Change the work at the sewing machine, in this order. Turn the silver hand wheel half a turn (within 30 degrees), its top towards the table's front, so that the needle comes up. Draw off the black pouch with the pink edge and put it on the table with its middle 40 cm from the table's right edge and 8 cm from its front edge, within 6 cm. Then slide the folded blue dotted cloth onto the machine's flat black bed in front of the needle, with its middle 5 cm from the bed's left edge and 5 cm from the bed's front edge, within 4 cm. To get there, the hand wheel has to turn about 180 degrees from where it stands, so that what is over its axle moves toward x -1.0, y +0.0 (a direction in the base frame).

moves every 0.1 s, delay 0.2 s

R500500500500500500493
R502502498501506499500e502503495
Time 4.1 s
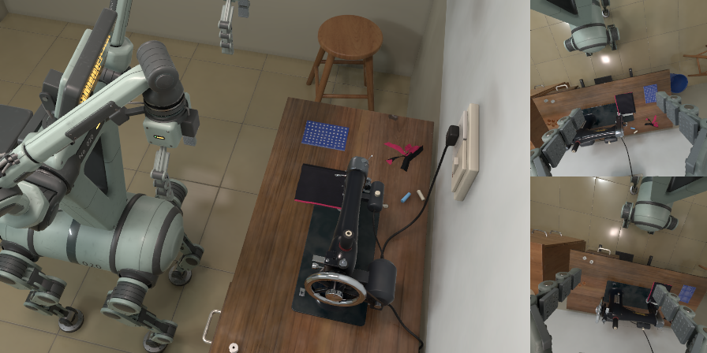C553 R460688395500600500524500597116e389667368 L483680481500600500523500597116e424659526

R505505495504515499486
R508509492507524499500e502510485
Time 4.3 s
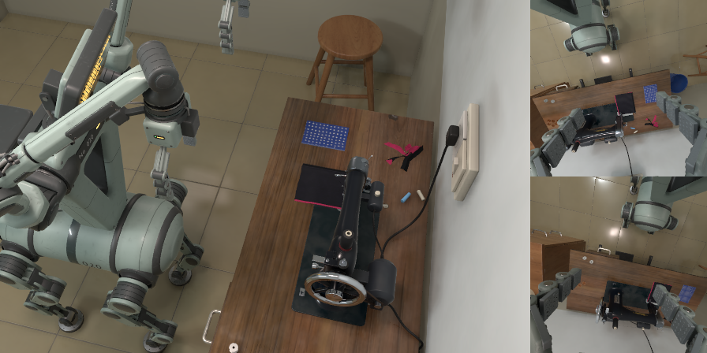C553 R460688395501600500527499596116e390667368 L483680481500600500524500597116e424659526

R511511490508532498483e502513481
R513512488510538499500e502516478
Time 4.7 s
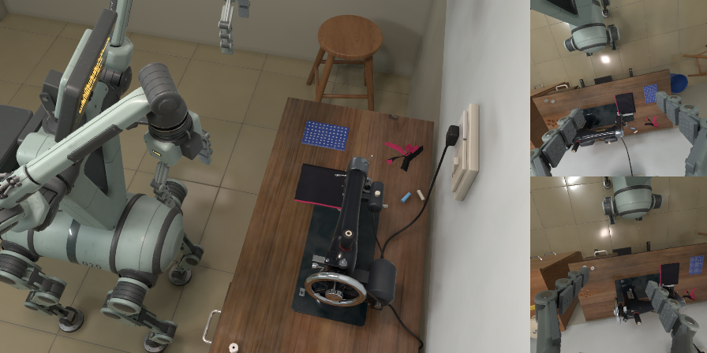C553 R465694390506599513573486567092e390673360 L483680481500600500524500597116e424659526

R516515486515545504491e499518479
R515515486516545506500e500520478
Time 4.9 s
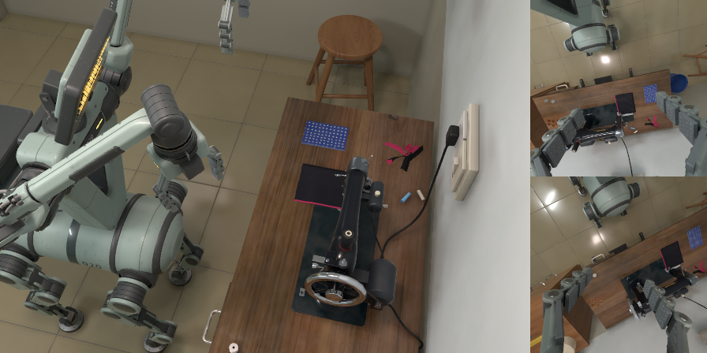C553 R468696388508598520588483545087e390676356 L483680481500600500524500597116e424659526

R515515486516544508491e499520480
R516515487517543510500e500519482
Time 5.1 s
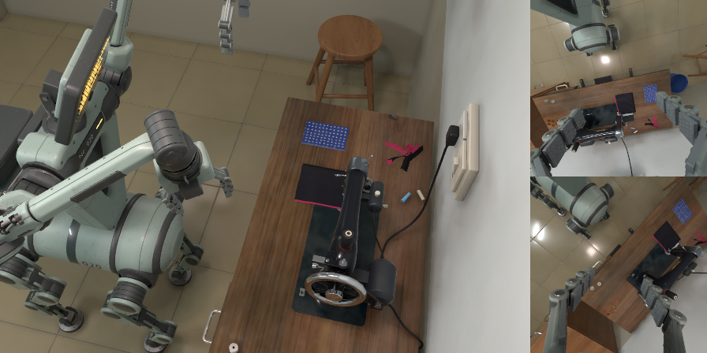C553 R472700385512595528598484511080e390680351 L483680481500600500524500597116e424659527

R515515487518542511491e499519484
R515515486519541513500e498517486
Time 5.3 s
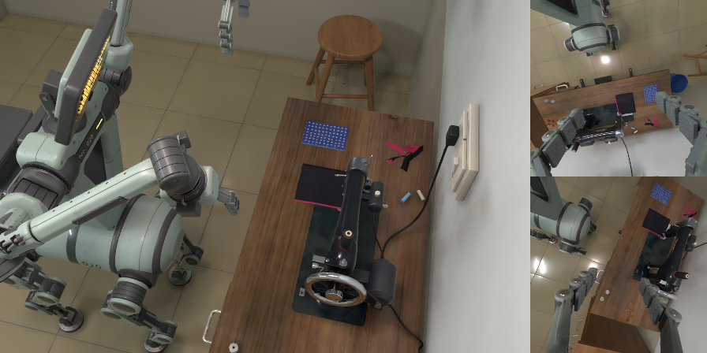C553 R475703382516592535597492477073e391685347 L483680481500600500524500597116e424659527

R515515485519541515491e500519485
R516514486520540516500e500517487
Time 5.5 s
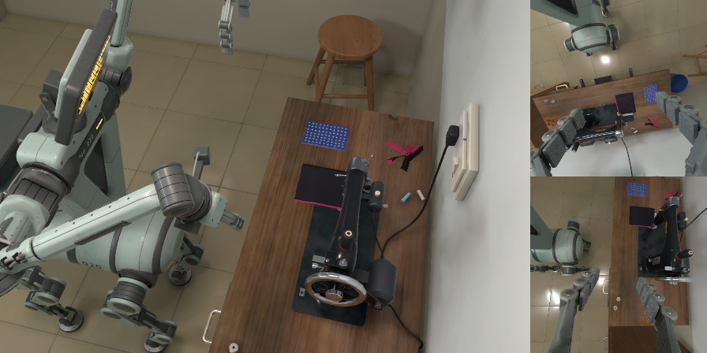C553 R479706379519588543585507448066e390688344 L483680481500600500524500597116e424659526

R516515486521538518491e500517488
R515515486522537520500e502518489
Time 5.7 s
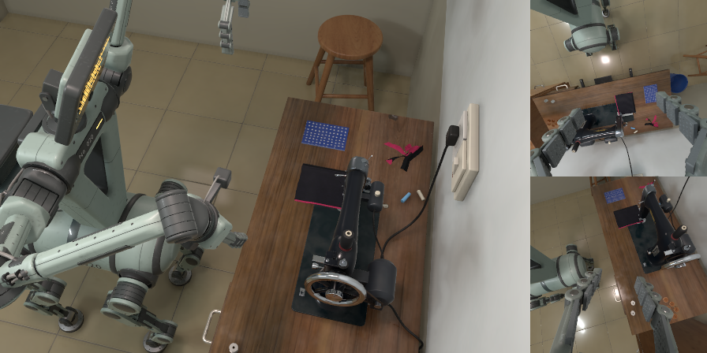C553 R482710376523584550563526427058e390692341 L483680481500600500524500597116e424659526

R515515485522537521491
R516514486523535522500
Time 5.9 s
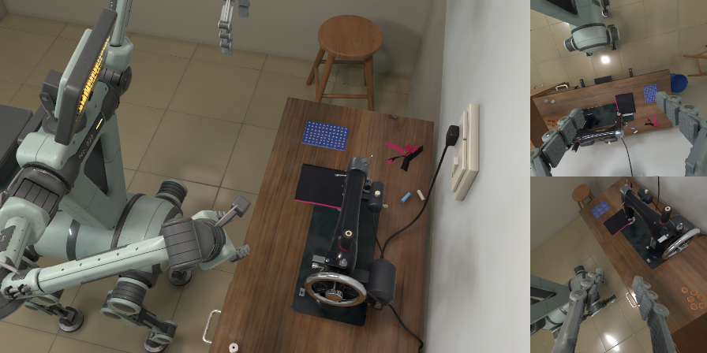C553 R486713372525578557535547419051e391696338 L483680481500600500524500597116e424659527

R516514486524533524491e504517492
R515515486524532525500
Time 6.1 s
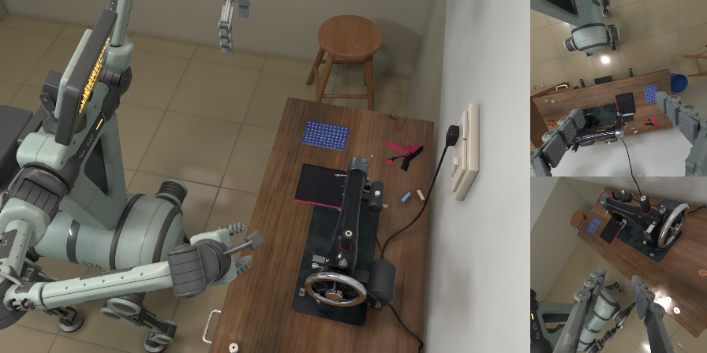C553 R489716369529572563504564424043e391699337 L483680481500600500524500597116e424659526

R515515486524531526491e505518492
R515514486525529528500e508517494
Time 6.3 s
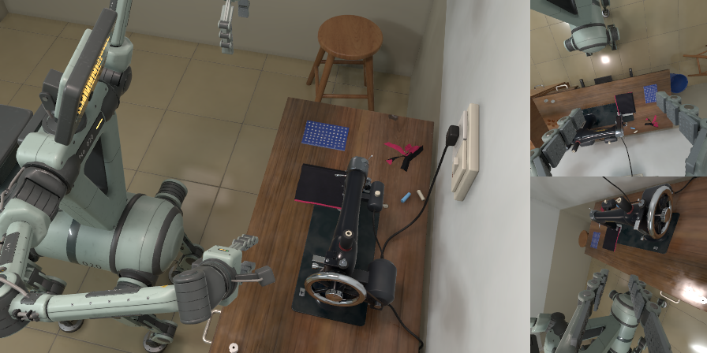C553 R492719366531566568474575439036e392703335 L483680481500600500524500597116e424659526

R516514486526527529500
R516514486527525530500
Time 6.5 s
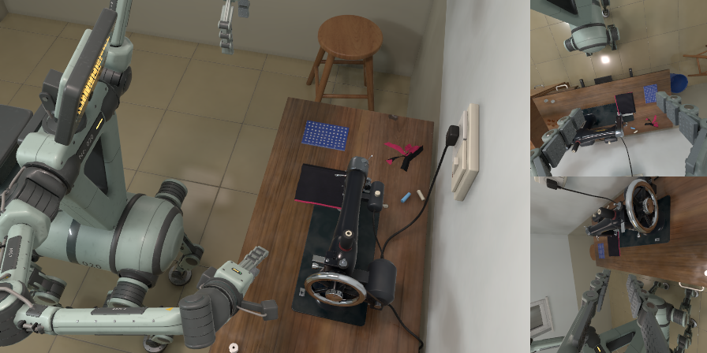C553 R496723363534559573446576463029e394707334 L483680481500600500524500597116e424659527

R515514486527524531500e511517498
R515515486527522532500
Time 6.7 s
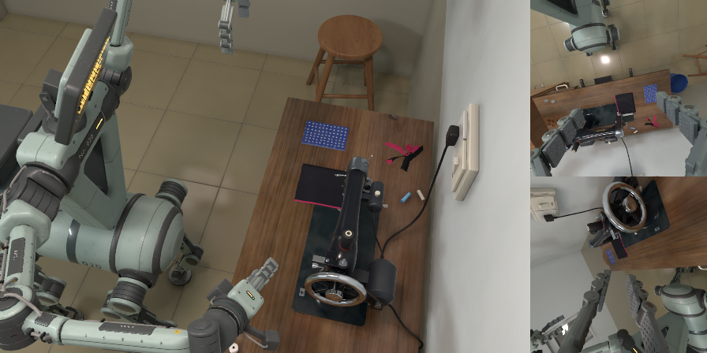C553 R499726360535552578425566490029e397710333 L483680481500600500524500597116e424659527

R516515486528520532500
R517515487528518533500
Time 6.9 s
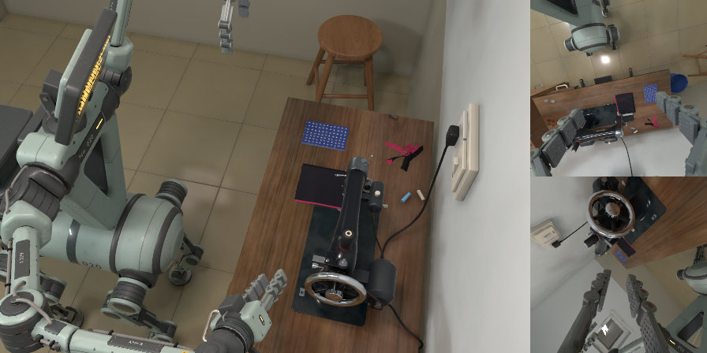C553 R503729357537544582412545516029e400714333 L483680481500600500523500597116e424659526

R517515488528516534500
R518515490528514535500
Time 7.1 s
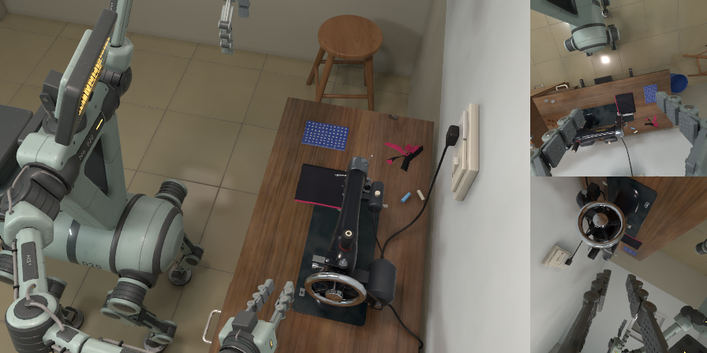C553 R506732354539535585408516535029e404717334 L483680481500600500524500597116e424659526

R519515492529513536500
R520515496529511536500
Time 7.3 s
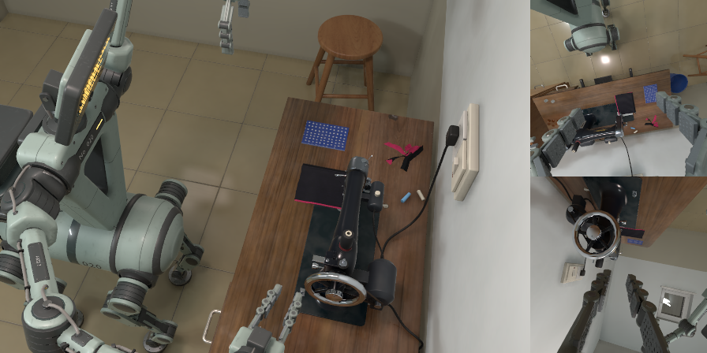C553 R510735351540527588412483545029e410721335 L483680481500600500524500597116e424659526

R521514499529508536500
R520511503527506534500
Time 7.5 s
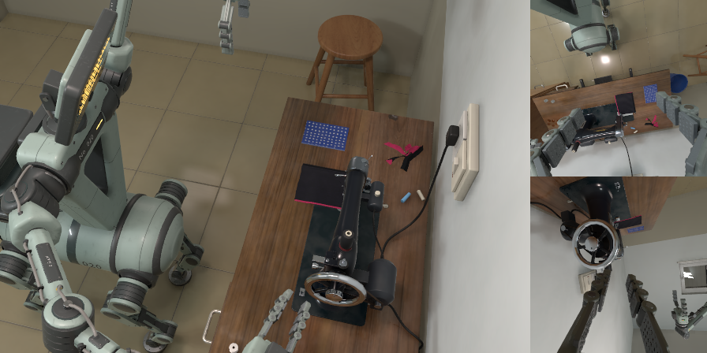C553 R515739350541518589426450544029e415726338 L483680481500600500524500597116e424659526

R517509508524504530500
R513505509520503524500
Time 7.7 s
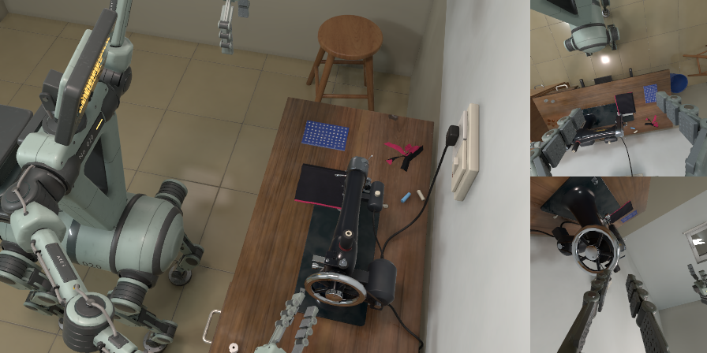C553 R519742351541510591444424534029e422731341 L484680481500600500524500597116e424659526

R511503509516502520500
R510502512510501513500
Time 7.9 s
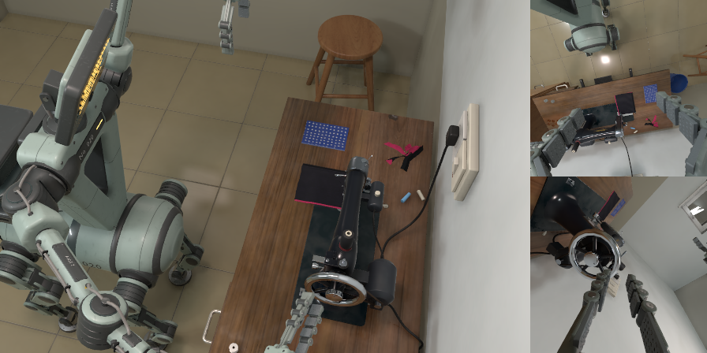C553 R522743353542504591461411522029e425734343 L483680481500600500524500597116e424659526

R510502517504500505500
R508501514
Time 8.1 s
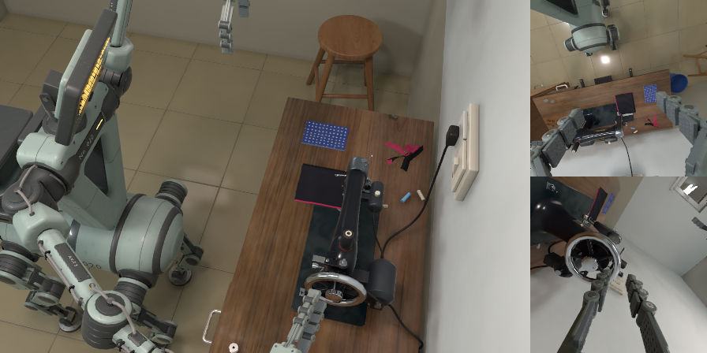C553 R524743355542501591471405514029e426735343 L483680481500600500524500597116e424659526

hold
hold
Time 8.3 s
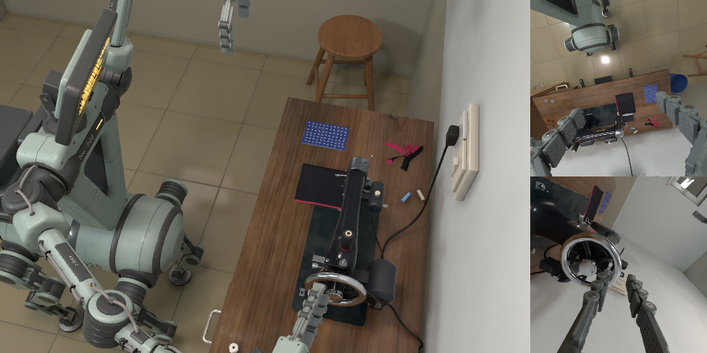C553 R526743359542500591472405513029e426735344 L483680481500600500524500597116e424659526

hold
R500500500
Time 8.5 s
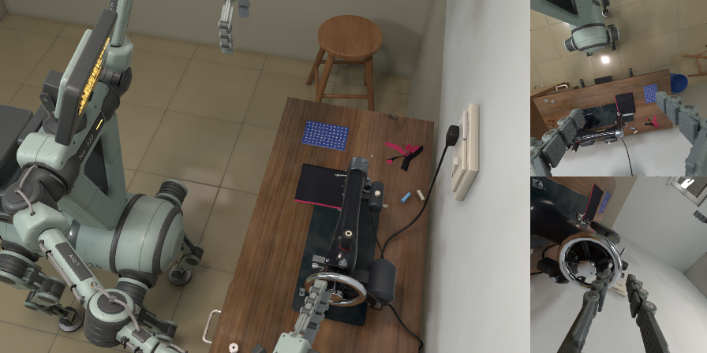C553 R526743359542500591472405513029e426735344 L483680481500600500524500597116e424659526

R501500503
R505500510
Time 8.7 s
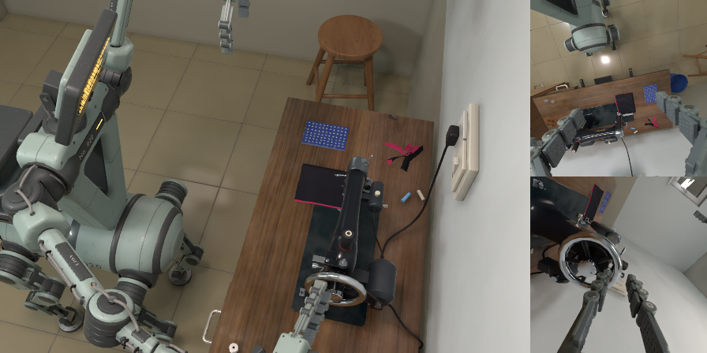C553 R526743359542500591472405513029e426735344 L483680481500600500524500597116e424659526

R509500517
R510500519
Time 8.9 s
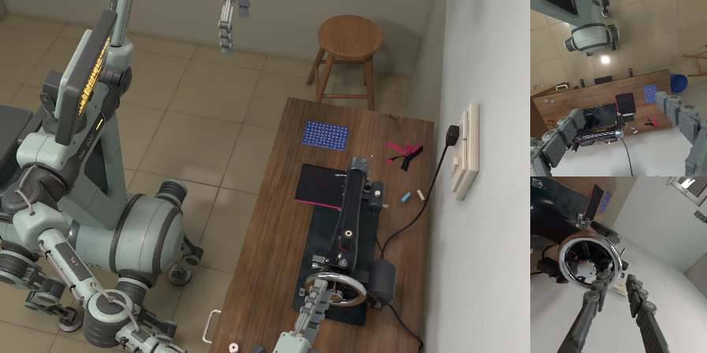C553 R527743361542500591472405513029e426734344 L483680481500600500524500597116e424659526

R508500516500500500471
R504500508
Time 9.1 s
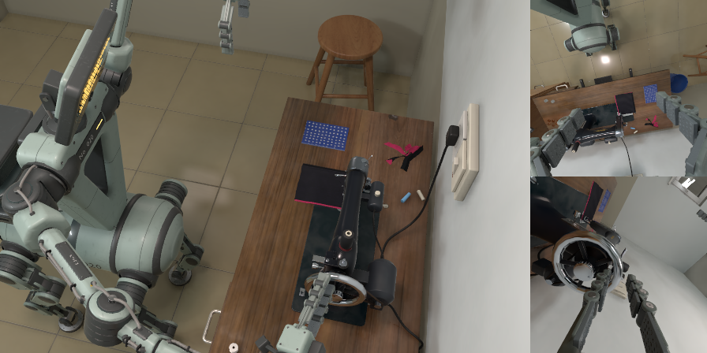C553 R529744365542500591472405514029e427734344 L483680481500600500524500597116e424659526

hold
hold
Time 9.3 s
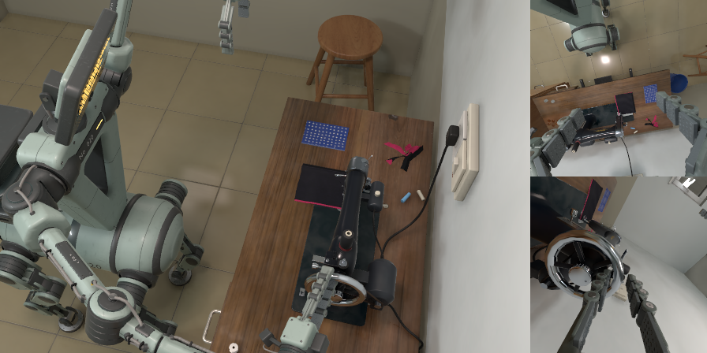C553 R531744367542500591472405513027e427734345 L483680481500600500524500597116e424659526

hold
hold
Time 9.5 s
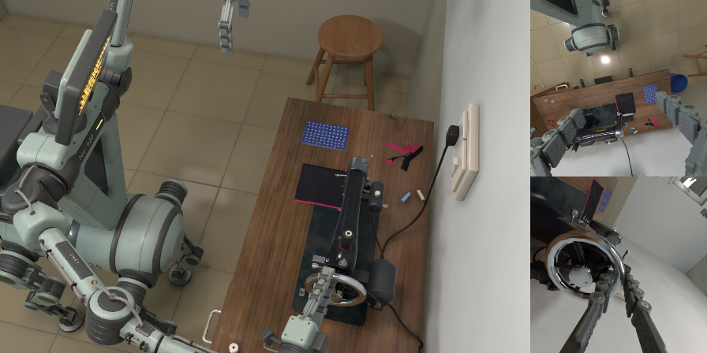C553 R531744367542501591472405514018e427734345 L484680481500600500524500597116e424659526

R499498499500500499500
R498498500500499496500
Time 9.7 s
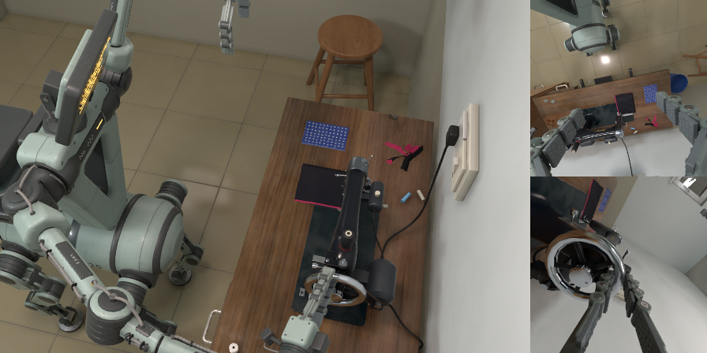C553 R531744367542501591472405514018e427734345 L484680481500600500524500597116e424659526

R496499500498498492500
R493501501496497486500
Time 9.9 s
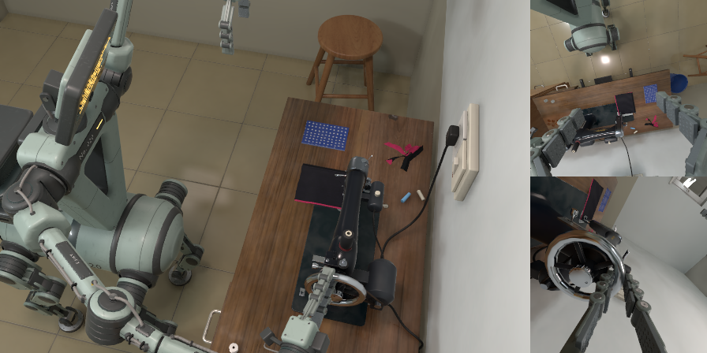C553 R531744367542500591470406514017e427734344 L483680481500600500524500597116e424659526

R490503501495496480500
R488506502492494474500
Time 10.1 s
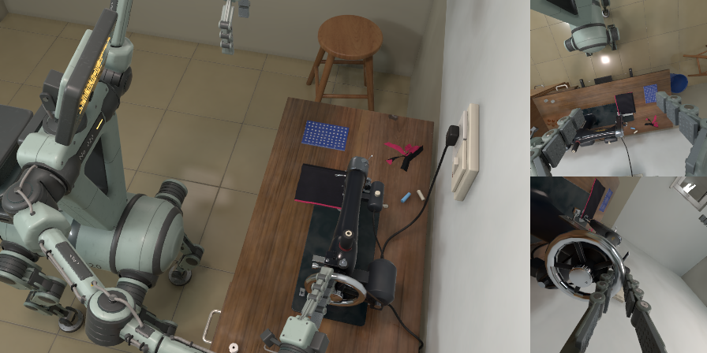C553 R529745368541499591461409516017e426735344 L484680481500600500524500597116e424659526

R487508502490494469500 L501503500500499500484
R488511502488494467500e507508505 L506513500498493500500e507503512
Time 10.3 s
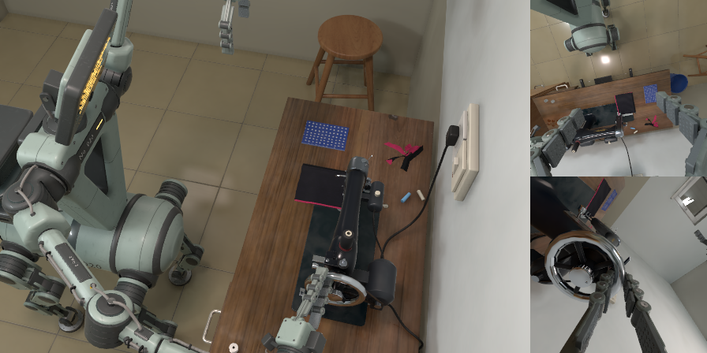C553 R527746368537497593445419519017e426737344 L484680481500600500524500597116e424659526

R489513502487494466500 L512525499497486501468e515508521
R491515501486495465500 L519536499495481501500e521513526
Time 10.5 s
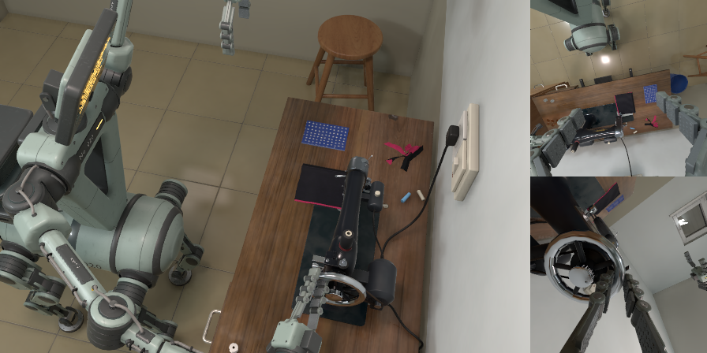C553 R525749369533496594426437523017e427739344 L484682480500600499519501598116e425660528

R493516500486496465500 L522542498494478501460e525519529
R495516500485497465500 L523546498494476502460e530525531
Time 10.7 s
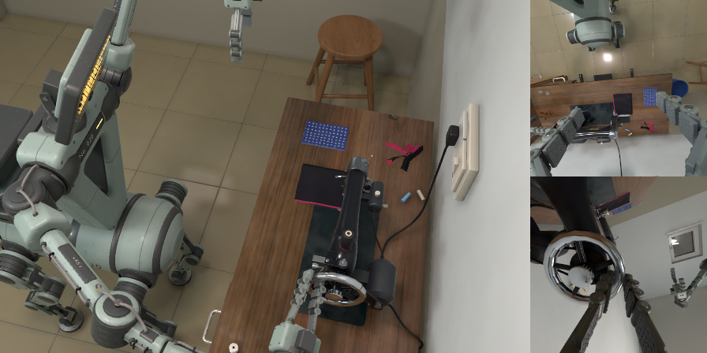C553 R523752369529497596412460525017e428741345 L489690480500600496505504600111e430663534

R498517499485498465500 L525549498493474503460e534530531
R500517498485499466500 L526550498493473504467e535534529
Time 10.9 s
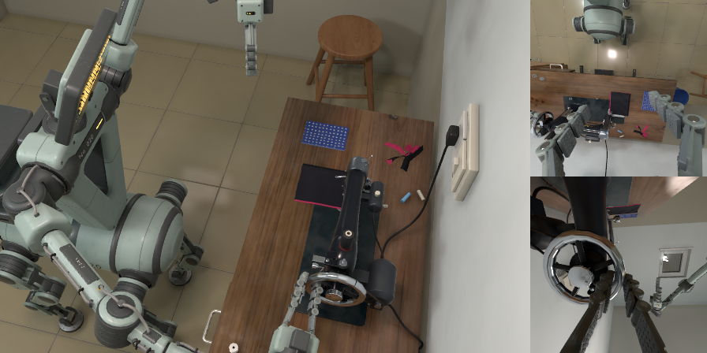C553 R522756370527500596404487526017e429742346 L494700480499600491487509599086e436668541

R503517498485500466500 L526550499493473504466e529532523
R505516497484501465500 L526551498493473505500e525531519
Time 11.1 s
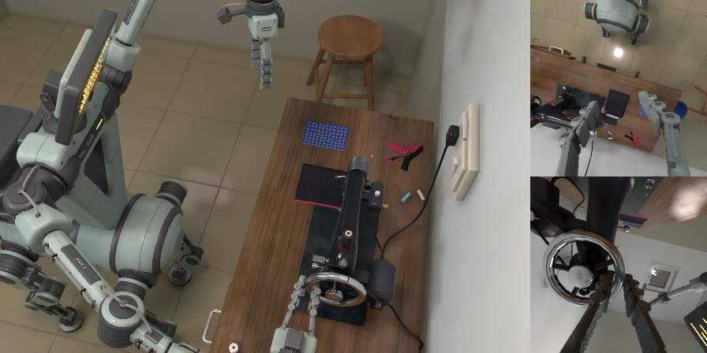C553 R522759370526503596404514526017e430744347 L500711479499599486466513593057e444675547

R507515497484502465500 L526550498493474506480e520528515
R510514496485502466500 L526551498494474506500e519527512
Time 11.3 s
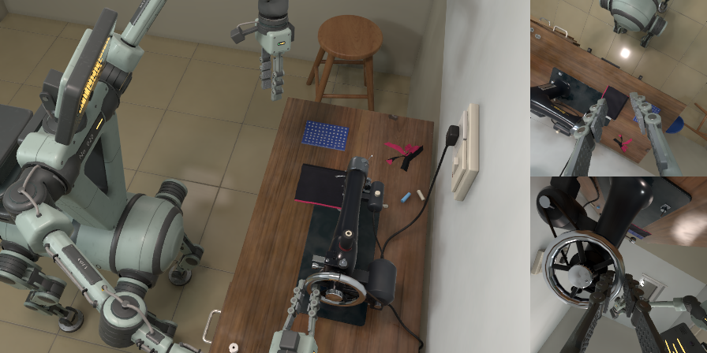C553 R523763370528506596412541523017e430745347 L505723479499598480447516584037e449682551

R512513495485503466500 L525551498494473507480e518527510
R513511495485504465500 L524551498494473508500
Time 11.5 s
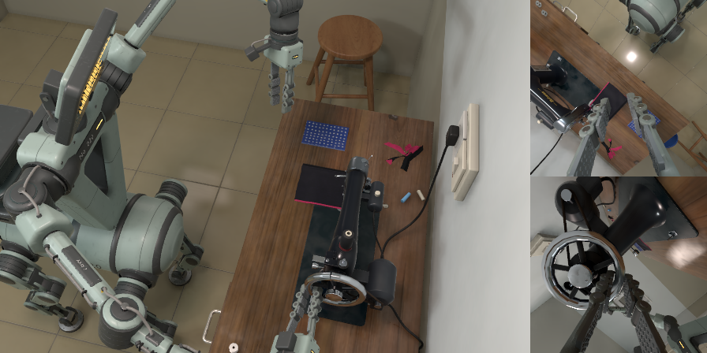C553 R524766369531508595426565518017e430746347 L511734479498597476431516571022e454688554

R515509494485505465500 L523552498494474508500e516528507
R516506494486506466500 L522552496494475508500e516530507
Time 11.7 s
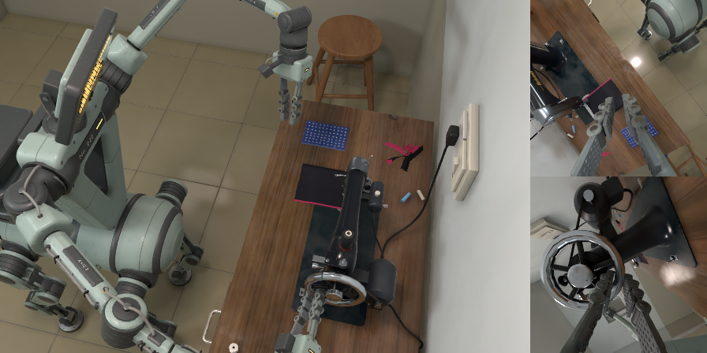C553 R527769368535509593446583512017e430748347 L517746478497596471417514554012e457694555

R516504494486507466500 L520552496493475509500e514526504
R516501494488508467500 L517549495494476509500e512522501
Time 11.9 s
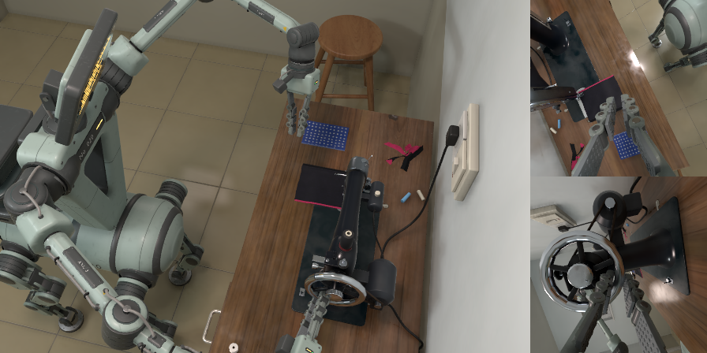C553 R531771368541509591470595504017e430749347 L522757477497594466408511537012e461700556

R515499494490508469500 L514546496495479509500e512527502
R513498494492508473500 L511541496497487505500e511525501
